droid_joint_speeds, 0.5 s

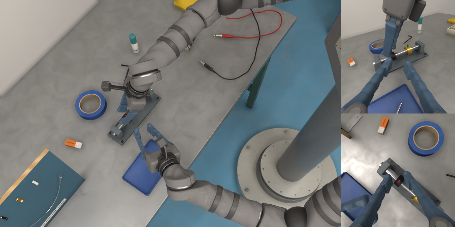R joints 76 7 -83 56 -143 79 18, 745 -8 80, 42 8 -90, 21 -98 0, 30. L joints 32 24 -29 82 -111 55 -84, 674 59 87, 48 -81 -35, -87 -40 -28, 30. Camera 525 472 1093, 5 -42 -90, -100 2 -7

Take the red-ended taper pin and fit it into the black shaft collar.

[0.24, 0.19, -0.02, 0.44, 0.04, 0.31, 0.08, 0.76, 0.00, 0.00, 0.00, 0.00, 0.00, 0.00, 0.00, 0.76]
